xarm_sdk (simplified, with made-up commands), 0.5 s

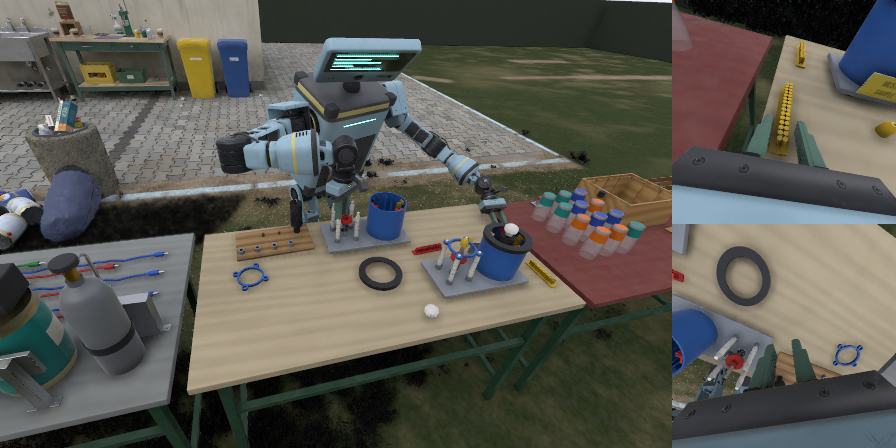R 413 -309 270, 1 0 -100, 25 -97 0, 23. L 639 451 29, 80 -37 -47, -42 -91 0, 32. Base. Camera 1024 -860 833, -61 53 -59, 63 78 4
right.set_servo_cartesian([413.3, -309.1, 270.1, 179.9, -0.4, 14.5])
right.set_gripper_position(175)
left.set_servo_cartesian([639.3, 450.9, 29.1, 179.8, -61.9, -24.4])
left.set_gripper_position(245)
base.move(0.0, 0.0, 0.0)

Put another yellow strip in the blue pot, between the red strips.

right.set_servo_cartesian([413.5, -309.1, 270.1, 179.9, -0.4, 14.5])
left.set_servo_cartesian([639.4, 450.8, 29.4, 179.7, -61.9, -24.4])
left.set_gripper_position(67)
